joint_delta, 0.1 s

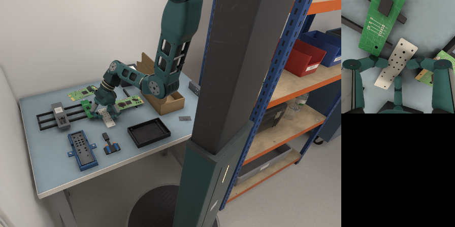R joints 1 4 82 40 -76 99, 416 61 822, 0 0 -100, -29 -96 0, 42, tips 0 -32 137, 24 14 136, -24 14 136. Torso joints 812. Base. Camera -324 528 1555, 48 -61 -64, -75 -66 7

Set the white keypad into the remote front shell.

R499499508497495506485t500505498i496498498m504498498 B500500500
